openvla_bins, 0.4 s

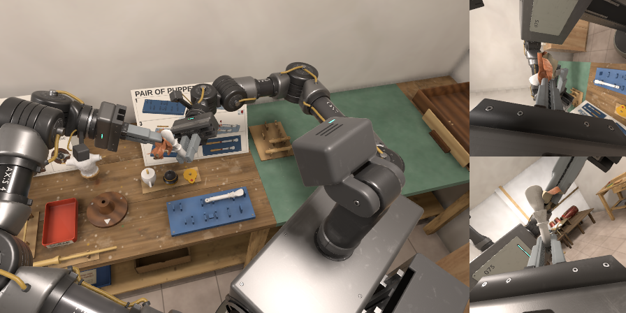R -115 0 741, -14 73 -67, -91 16 37, 14. L -170 -39 695, 92 22 33, -39 47 79, 2. Base. Camera 1047, 5 -60 -80

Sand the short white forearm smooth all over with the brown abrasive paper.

128 128 128 128 128 128 0 128 128 128 128 128 128 0 128 128 128
